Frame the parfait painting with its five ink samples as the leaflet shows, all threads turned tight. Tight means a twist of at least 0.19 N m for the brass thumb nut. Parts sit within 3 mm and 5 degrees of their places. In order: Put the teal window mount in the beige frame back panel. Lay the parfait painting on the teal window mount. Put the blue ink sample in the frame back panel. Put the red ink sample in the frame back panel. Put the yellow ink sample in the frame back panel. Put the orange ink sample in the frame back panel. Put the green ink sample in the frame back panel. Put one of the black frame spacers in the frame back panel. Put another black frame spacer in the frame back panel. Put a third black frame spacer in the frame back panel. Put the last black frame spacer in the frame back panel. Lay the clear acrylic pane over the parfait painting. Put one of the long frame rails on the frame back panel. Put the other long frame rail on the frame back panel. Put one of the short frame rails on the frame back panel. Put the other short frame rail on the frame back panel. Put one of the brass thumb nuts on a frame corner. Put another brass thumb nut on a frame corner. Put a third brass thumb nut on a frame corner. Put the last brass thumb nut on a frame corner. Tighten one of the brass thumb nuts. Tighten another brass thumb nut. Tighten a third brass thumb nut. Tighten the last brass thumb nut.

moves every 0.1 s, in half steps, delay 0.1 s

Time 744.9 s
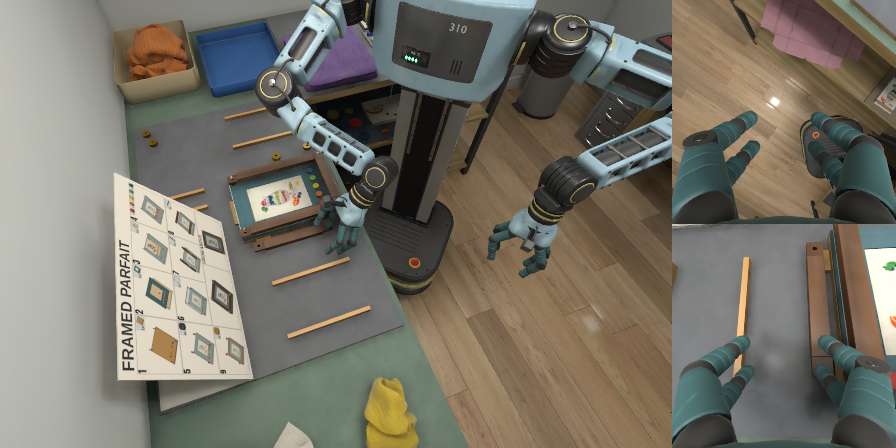C557 R496702368447582477467505594070t519457631i519543631m481543631r481457631e468640428 L594683342486597480418500558055t519535631i519465631m481465631r481535631e669614386

R529498477e528476464
R529498475e531482470
R529498475
R529500475
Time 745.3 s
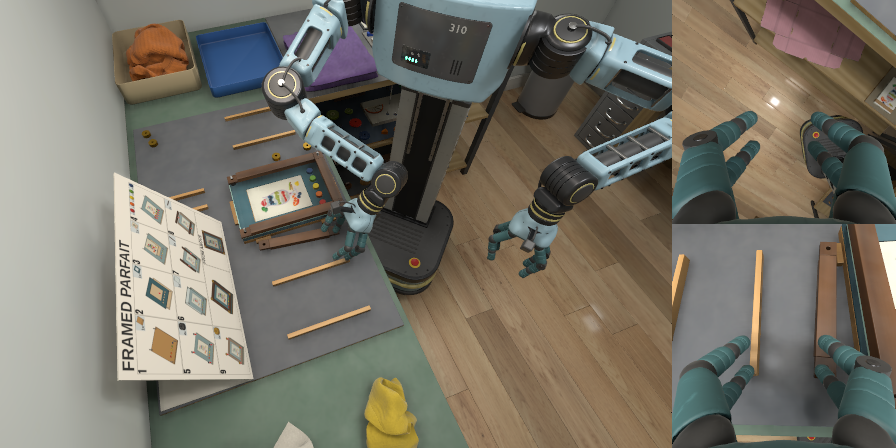C557 R500702363447582477467505594070t519457631i519543631m481543631r481457631e473637423 L594683342486597480418500558055t519535631i519465631m481465631r481535631e669614386

R529500475
R530498474
R530498474
R529498477
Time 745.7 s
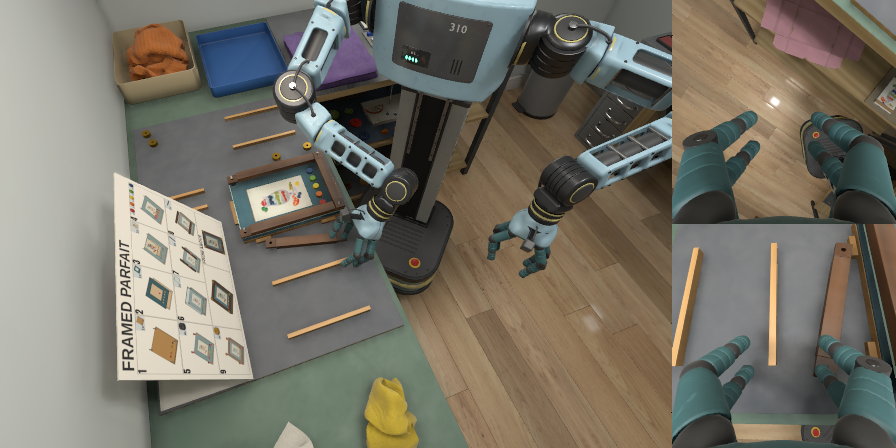C557 R506702359447582478467505594070t519457631i519543631m481544631r481457631e480637419 L594683342486597480418500558055t519535631i519465631m481465631r481535631e669614386

R520498485
hold
hold
R499494503
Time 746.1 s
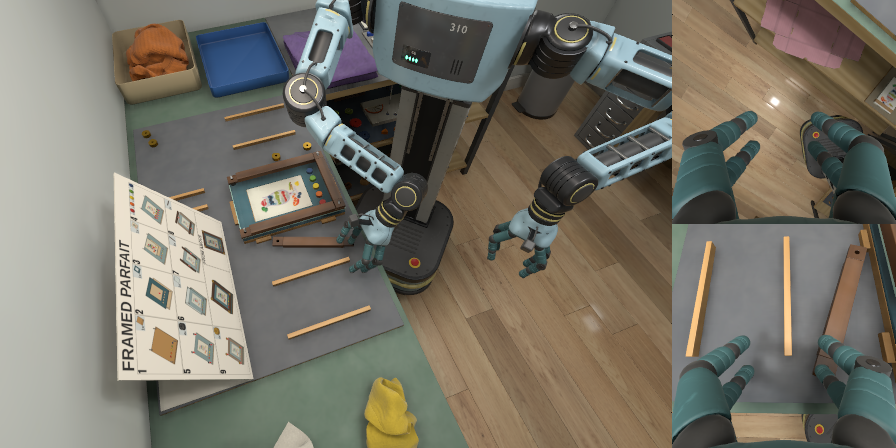C557 R509702356447582477467505594070t519457631i519543631m481543631r481457631e483637418 L594683341486597480418500558055t519535631i519465631m481465631r481535631e669614386

R497486503
R499476503
R499468503
R501464502
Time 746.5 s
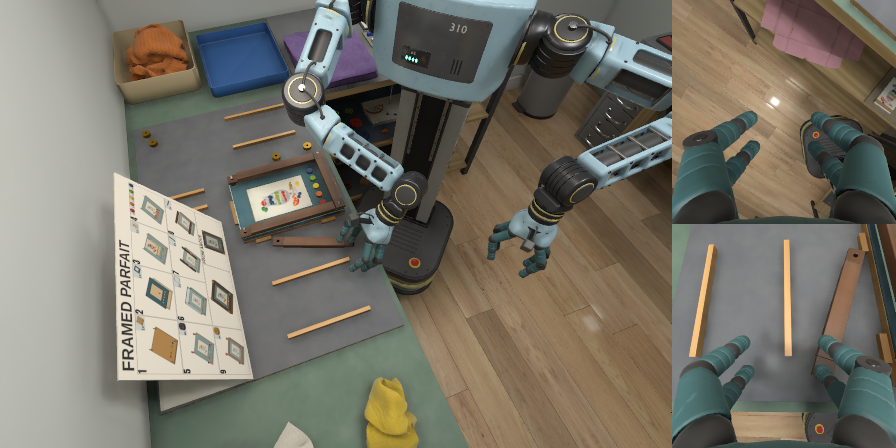C557 R509700356448582477467505594070t519457631i519543631m481543631r481457631e482636418 L594683342486597480418500558055t519535631i519465631m481465631r481535631e669614386

R499472503
hold
hold
hold
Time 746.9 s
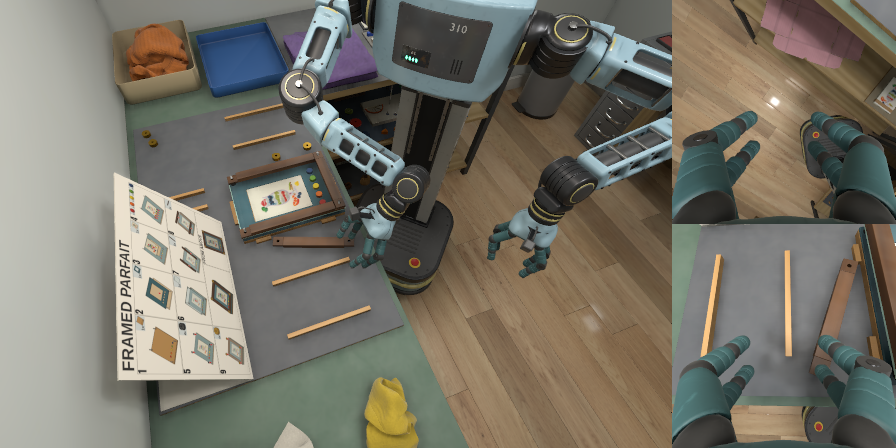C557 R509696356448582477467505594070t519457631i519543631m481543631r481457631e481634417 L594683342486597480418500558055t519535631i519465631m481465631r481535631e669614386

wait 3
R496498506501484497500t500504500i500495500m500495500r500505500
R491496510501464493500
R485494515506440489500t500504500m500495500r500504500
R482494518509424485500t500506500i500491500m500491500r500509500
